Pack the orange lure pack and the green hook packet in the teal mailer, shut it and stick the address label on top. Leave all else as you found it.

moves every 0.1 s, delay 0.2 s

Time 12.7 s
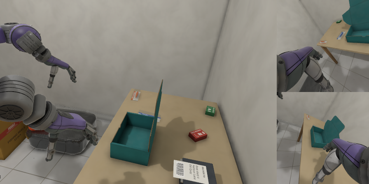C527 R460596350500600500572500570096t515488623i521606624m504606625r487607622e389508302 L417596452500600500428500430096t515512623i521394624m504394625r487393622e347551490

hold
R500500501
R502499506503499499500
R506498515507499497500
R511497525510498496500e509513494
R514494534514497494500e514518494
R518490542518498492500e517525491
R521485548521499490500e520532490
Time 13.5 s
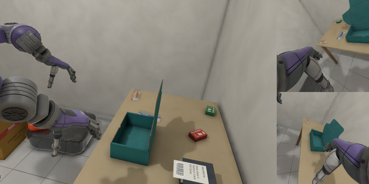C527 R462595355503600508571492570096t515488623i521606624m504606625r487607622e391511301 L417596452500600500428500430096t515512623i521394624m504394625r487393622e347551490

R523480552523500490500e523536492
R524476555524501490500
R524473555523504491500
R523470557523505493500e533546506
R520470558521506496500e535549512
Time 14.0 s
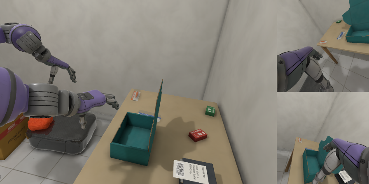C527 R474586382519588543565456562096t515488623i521606624m504606625r487607622e402527297 L417596452500600500428500430096t515512623i521394624m504394625r487393622e347551490

R516472559518506499500e537548520
R508474559514505503500e537543528
R500476560510502506500e536538535
R490479561506498508500e534532540
R482481559500496508500
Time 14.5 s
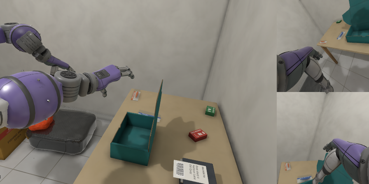C527 R484571412528568568567436536096t515488623i521606624m504606625r487607622e420550305 L417596452500600500428500430096t515512623i521394624m504394625r487393622e347551490

R479481550494496507500
R480484534489496505500e520512540
R483487518486497504500e515507535
R486492506484497503500e510506527
R486493501485496502500e508502524
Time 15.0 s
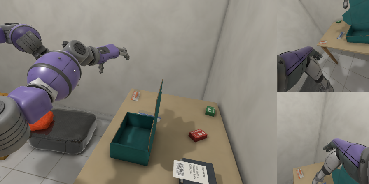C527 R476561440515573566573446542096t515488623i521606624m504606625r487607622e436562327 L417596452500600500428500430096t515512623i521394624m504394625r487393622e347551490

R486495498486495502500e506500519
R486496497488494502500e505500517
R487496497490494502500e504499514
R490497497492495501500e503499511
R493498498495497501500e502499508
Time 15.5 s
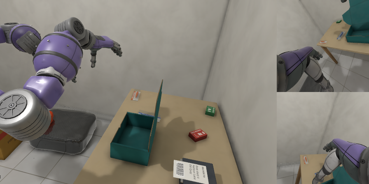C527 R468558440507588546571463560096t515488623i521606624m504606625r487607622e440564339 L417596452500600500428500430096t515512623i521394624m504394625r487393622e347551490

hold
R499500500
hold
hold
hold
L500500501499500500500
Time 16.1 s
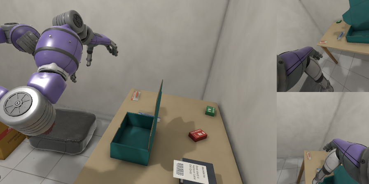C527 R464557439503592539569470566096t515488623i521606624m504606625r487607622e441563342 L417596452500600500428500430096t515512623i521394624m504394625r487393622e347551490

L501501502497501499500e495507504
L502502505494503499500e491518507
L503504511490504498500e484528511
L503506519488504496500e478536513
L501507528488503494500e471541513
L497510537489502493500e464544512
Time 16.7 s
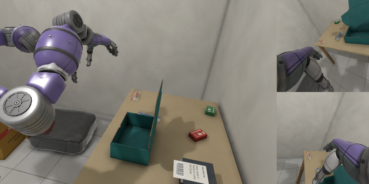C527 R465557439503592539569470566096t515488623i521606624m504606625r487607622e441563341 L418596454501600491426495433096t515512623i521394624m504394625r487393622e344557493

L492513548491501493500e458545509
L485518558494499493500e453546506
L478521564497497493500e451541502
L472523563501496494500e451534499
L468522560504496496500e454527497
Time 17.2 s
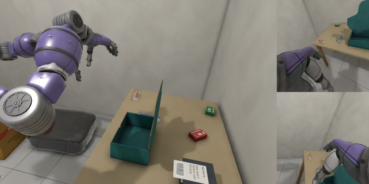C527 R465557439503592539569469566096t515488623i521606624m504606625r487607622e441563341 L416602475512596474423492437096t515512623i521394624m504394625r487393622e325580499

L467520553505496498500e460520495
L469517545505496499500e466514495
L476512532505497500500e476508496
L485508518e486505498
L494503508
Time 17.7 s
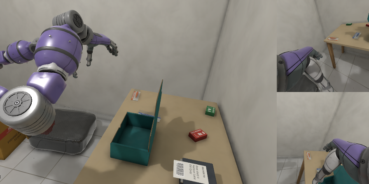C527 R464557439503592540569469566096t515488623i521606624m504606625r487607622e441563341 L400613505520596480427501432096t515512623i521394624m504394625r487393622e302593498

hold
hold
hold
hold
B503501497
B509502491
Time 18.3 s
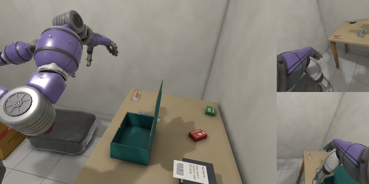C527 R464557439503592539569470566096t515488623i521606624m504606625r487607622e441563342 L397615510520596482428502431096t515512623i521394624m504394625r487393622e298594497

B517504484
B526505476
B533507469
B540508462
B545509458
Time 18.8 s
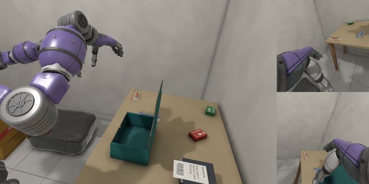C527 R472557438505592539572469562096t515488623i521606624m504606625r487607622e443563342 L408614512519596481424502435096t515512623i521394624m504394625r487393622e306594503

R500500500 B552510452
B557510447
B562511441
R502501501499499500500 B565511439
L500500499501500500500 B570512435
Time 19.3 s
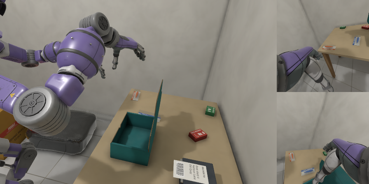C527 R495557432512592538582469549096t515488623i521606624m504606625r487607622e450563342 L445615516515596478414502449096t515512623i521394624m504394625r487393622e342594524

R501500500500500500500 B572512433
B572512432
L499499499 B573512431
B573512431
B572512433
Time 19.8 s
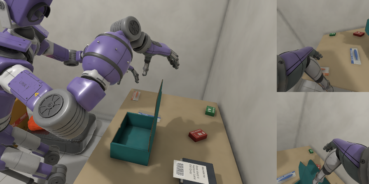C527 R526557417521592534591469528096t515488623i521606624m504606625r487607622e461563341 L498615510510597476404502471096t515512623i521394624m504394625r487393622e398594542

B572512433
B568512436
B565512439
B561511443
B556510448
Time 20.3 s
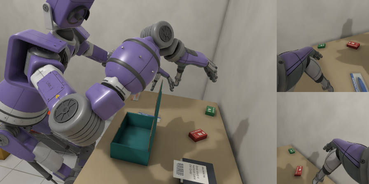C527 R553557395528592528595470506096t515488623i521606624m504606625r487607622e471563336 L547615492504597475400502494096t515512623i521394624m504394625r487393622e459594547

B549509454
B543508458
B536507465
B529506472
B523505478
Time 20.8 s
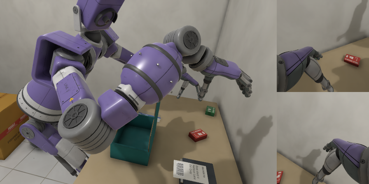C527 R568557375532592522595470489096t515488623i521606624m504606625r487607622e477563331 L580615472499597474401502512096t515512623i521394624m504394625r487393622e505594541

B515504486
B507502493
hold
hold
hold
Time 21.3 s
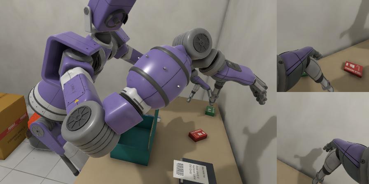C527 R573557368533592521594470483096t515488623i521606624m504606625r487607622e480563329 L590615464498597474402502517096t515512623i521394624m504394625r487393622e522594537

hold
L510503508502502499500t500499500i500501500m500501500r500501500
L519506517504504498500t500494501i500506501m500507500r500507500
L529510526507506497500t500489501i500511501m500512500r500512500
L536512532508508496500t500485501i500514501m500512500r500512500
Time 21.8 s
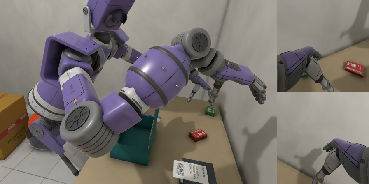C527 R572557368534592521594469483096t515488623i521606624m504606625r487607622e480563329 L592615466498597476402503519096t515511623i521395624m504394625r487394622e521594537

L541514536509509495500i500511500m500512500r500511500
L540515536509509495500t500491501i500504501m500502500r500506500
L538517535510509495500t500498500i500501500m500501500r500501500
L534519531509507495500t500496500i500502500m500501500r500502500
L521523519505504497500t500486500i500509500m500506500
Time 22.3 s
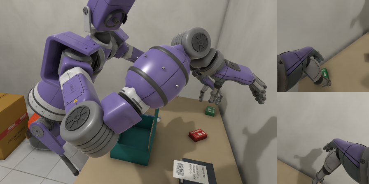C527 R572557368534592520594469483096t515488623i521606624m504606625r487607622e480563329 L611623484503600491406506534070t515495625i521410626m504409625r488410622e525590536

L508524507502502498500t500501500i500499500m500502500
L501517501i500499500m500501500
hold
hold
hold
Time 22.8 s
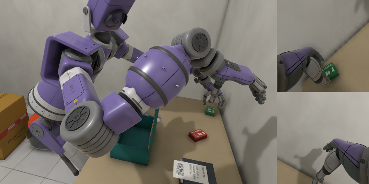C527 R572557368534592520594469483096t515488623i521606624m504606625r487607622e480563329 L619632491506600497409507540066t515493625i521412626m504411625r488411622e527590532

hold
L502508500500499500500
L503515500
L503518500500499500500
L502517501500499500500
L500516501
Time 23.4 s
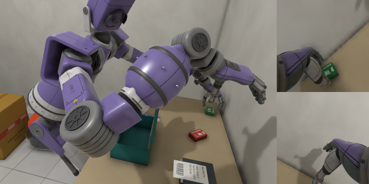C527 R572557368534592520594469483096t515488623i521606624m504606625r487607622e480563329 L620635491506600497408507539068t515495625i521412626m504411625r488411622e527591531

L500515500
L500509500
hold
hold
hold
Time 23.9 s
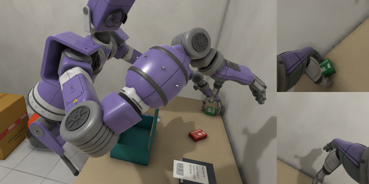C527 R572557368534592520594469483096t515488623i521606624m504606625r487607622e480563329 L620643491506600497408507539068t515495625i521412626m504411625r488411622e526594529

Lt500497500i500503500m500505500r500505500
hold
Lt500497500i500503500m500505500r500505500
Lt500497500i500503500m500505500r500505500
Lt500497500i500503500m500505500r500505500
Lt500497500i500504500m500505500r500505500
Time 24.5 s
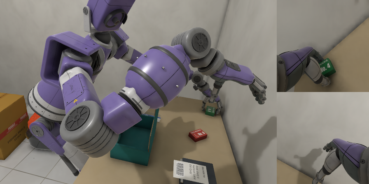C527 R572557368534592521594469483096t515488623i521606624m504606625r487607622e480563329 L620643491506600497408507539062t515492625i521415626m504416625r488416622e526594529

Lt500496500i500504500m500505500r500505500
Li500504500m500505500r500505500
Lt500496500i500505500m500505500r500505500
Lt500496500i500505500m500505500r500505500
Lt499500500i500506500m500501500r500502500
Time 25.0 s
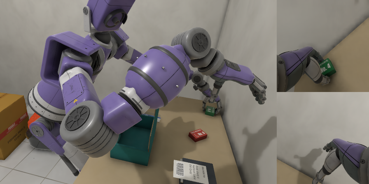C527 R572557368534592521594469483096t515488623i521606624m504606625r487607622e480563329 L620643491506600497408507539051t515488625i521420626m504423625r488423622e526594529

Li500506500m500499500r500499500
Li500507500r500499500
Lt500494499i500502499m500502499r500501500
Lt501488499i500504499m500505499
Lt502482498i500506498m500506499r500502499
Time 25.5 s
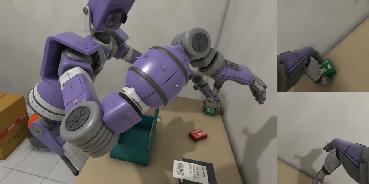C527 R572557368534592521594469483096t515488623i521606624m504606625r487607622e480563329 L620643491506600497408507539049t515489625i521427626m504425626r488425622e526594529

Li500508498r500503499
Lt501484498i500510498m500506499
Lr500502500
hold
Lm500505499
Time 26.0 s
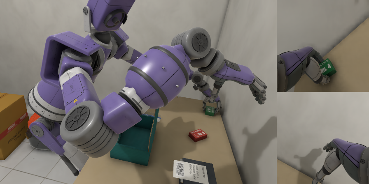C527 R572557368534592521594469483096t515488623i521606624m504606625r487607622e480563329 L620643491506600497408507539045t516487625i521427625m504427625r487427621e526594529

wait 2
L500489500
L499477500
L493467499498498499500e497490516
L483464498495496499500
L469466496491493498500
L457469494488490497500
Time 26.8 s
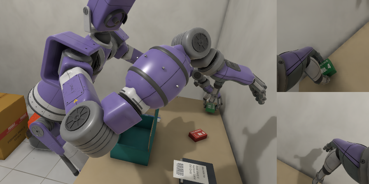C527 R572557368534592521594470483096t515488623i521606624m504606625r487607622e480563329 L619635491507600496408508538045t516487625i521427625m504427625r487427622e526592532

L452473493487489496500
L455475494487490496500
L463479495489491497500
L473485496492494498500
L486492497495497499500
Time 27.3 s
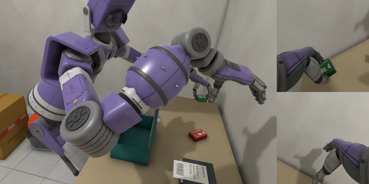C527 R572557368534592521594469484096t515488623i521606624m504606625r487607622e480563329 L599619488515597479404520519045t516487625i521427625m504427625r487427622e511592550

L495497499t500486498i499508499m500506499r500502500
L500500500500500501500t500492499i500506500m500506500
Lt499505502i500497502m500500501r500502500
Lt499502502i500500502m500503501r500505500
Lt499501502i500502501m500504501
